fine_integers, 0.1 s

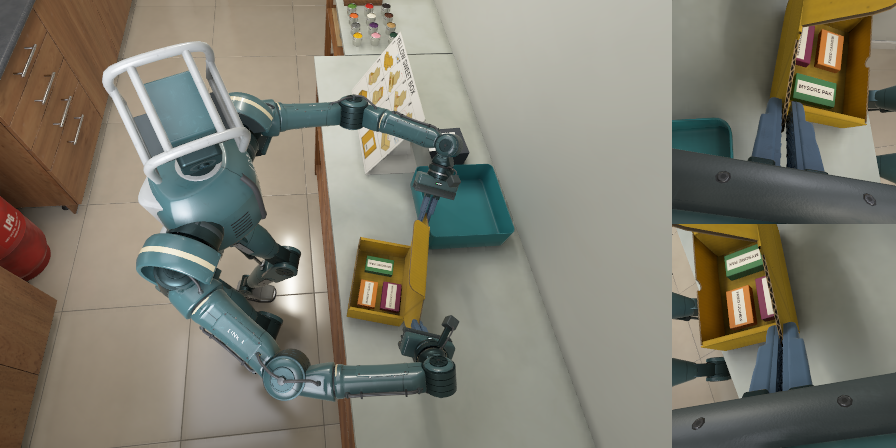R 594 -181 182, -11 67 -74, 99 2 -13, 2. L 583 129 184, -7 -67 -74, -99 -1 11, 7. Base. Camera 398 -492 1142, -5 49 -87, 98 20 6
59399,-18148,18224,-17778,-17267,-5548,177,58306,12895,18401,18105,-17110,5826,666,0,0,0

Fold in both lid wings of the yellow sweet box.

59418,-18167,18157,-17805,-17276,-5535,0,58308,12882,18399,18104,-17113,5830,8,2,-6,1
